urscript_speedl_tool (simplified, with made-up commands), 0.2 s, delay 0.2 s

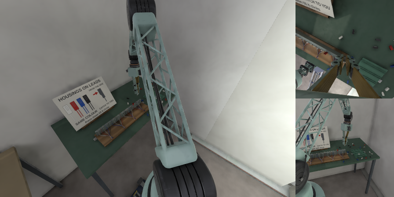R -106 683 917, 3 98 -22, 37 19 91, 10. Camera 820, 0 64 76, 100 0 0

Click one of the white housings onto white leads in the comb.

speedl(in_tool([-0.023, -0.057, 0.029, -0.10, -0.64, 0.50]), a=5)
rq_move(255)
